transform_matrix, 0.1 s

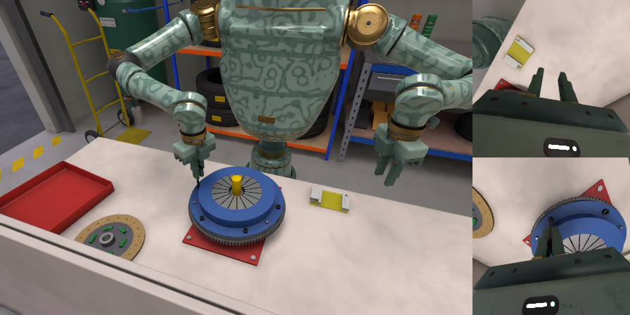R 401 -139 133, 0 0 -100, -90 43 -1, 6. L 340 349 209, 0 1 -100, 87 49 0, 30. Base. Camera 925 170 642, -75 -27 -60, -33 94 -1
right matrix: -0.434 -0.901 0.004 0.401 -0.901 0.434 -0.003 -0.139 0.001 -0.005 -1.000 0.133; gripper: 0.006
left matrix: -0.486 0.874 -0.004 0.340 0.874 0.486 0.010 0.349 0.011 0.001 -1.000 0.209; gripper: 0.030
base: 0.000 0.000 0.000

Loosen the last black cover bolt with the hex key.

right matrix: -0.274 -0.962 0.003 0.400 -0.962 0.274 -0.001 -0.139 0.000 -0.003 -1.000 0.132; gripper: 0.000
left matrix: -0.486 0.874 -0.003 0.340 0.874 0.486 0.010 0.349 0.010 0.002 -1.000 0.210
